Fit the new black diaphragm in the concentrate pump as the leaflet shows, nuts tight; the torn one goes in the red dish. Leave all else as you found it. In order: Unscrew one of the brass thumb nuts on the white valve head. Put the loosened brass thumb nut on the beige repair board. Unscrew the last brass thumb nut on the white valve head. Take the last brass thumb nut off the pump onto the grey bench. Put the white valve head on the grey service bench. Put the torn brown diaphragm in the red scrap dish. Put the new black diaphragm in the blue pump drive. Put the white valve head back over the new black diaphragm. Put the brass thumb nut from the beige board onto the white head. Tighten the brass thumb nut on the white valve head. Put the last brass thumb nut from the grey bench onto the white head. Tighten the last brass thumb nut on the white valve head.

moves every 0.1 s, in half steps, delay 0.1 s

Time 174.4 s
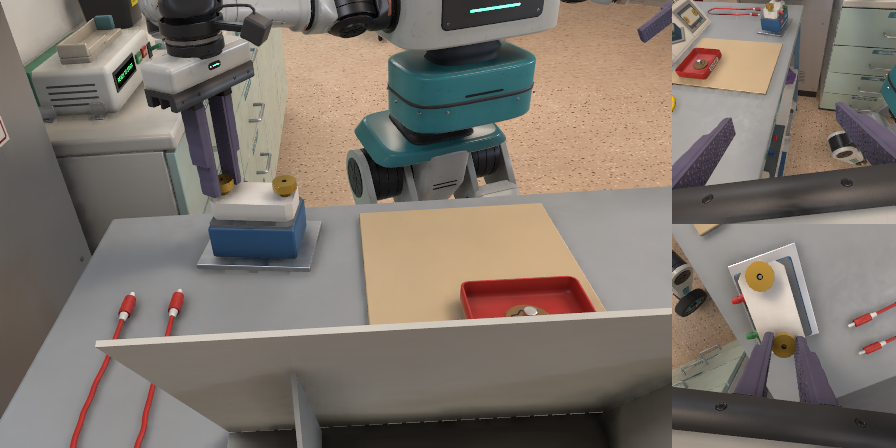C534 R456594410500600500437500422027e434553476 L612572449419556481472491596128e683575523

R500500500500606500500
R500500500500606500500
R500500500500606500500
R500500500500606500500
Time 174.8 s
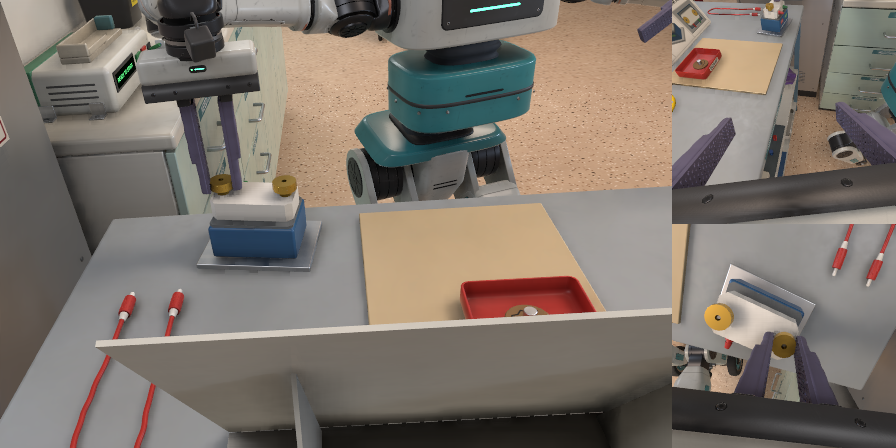C534 R456594410500600500400500494027e433553476 L612572449419556481472491596128e683575523

R500500500500606500500e499496504
R500500500500606500500
R500500500500606500500
R500500500500606500500
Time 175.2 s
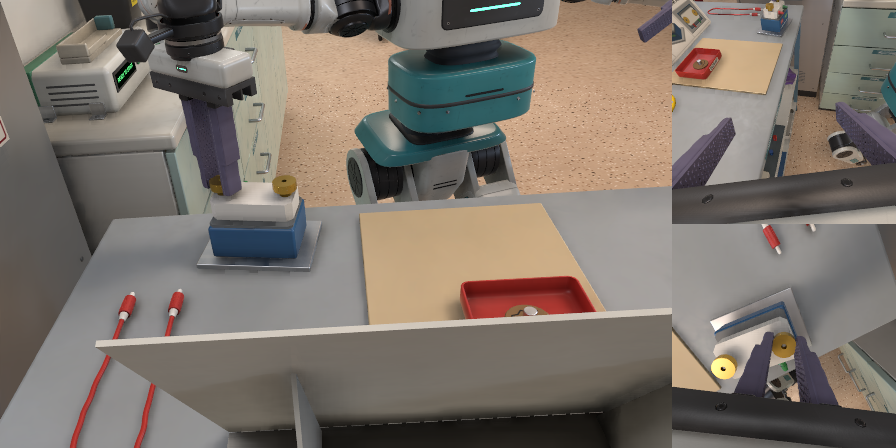C534 R456594410500600500427500568027e433553476 L612572449419556481472491596128e683575523

R500500500500608500500
R500500500500608500500
R500500500500606500500e499496504
R500500500500606500500
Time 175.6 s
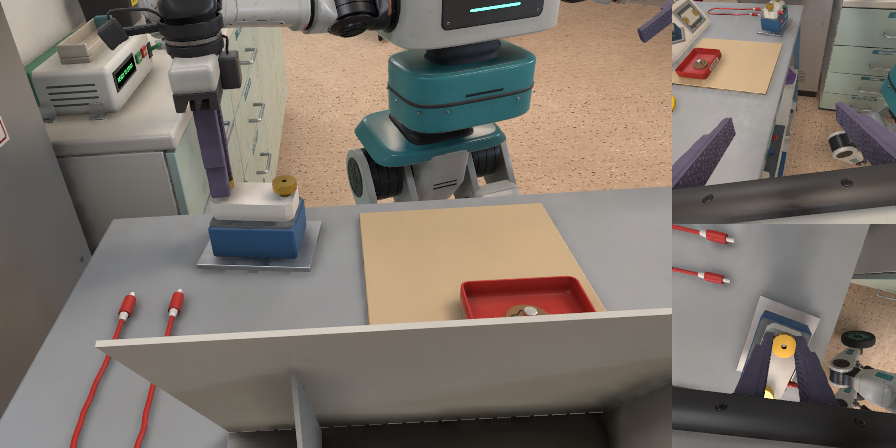C534 R456595410500600500501500600027e433553476 L612572449419556481472491596128e683575523

R500500500500606500500
R500500500500598500500
R500500500500562500500
hold
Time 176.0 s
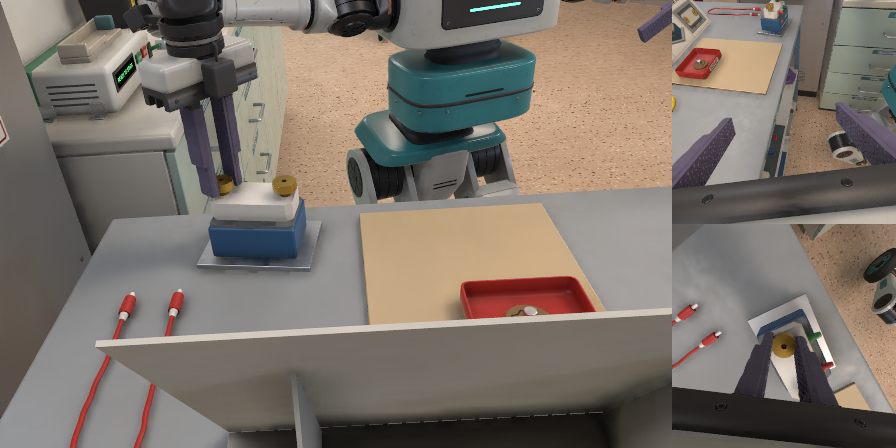C534 R456595410500600500571500570027e433553477 L612572449419556481472491596128e683575523

hold
hold
R500500500500500500515
R500500500500500500509
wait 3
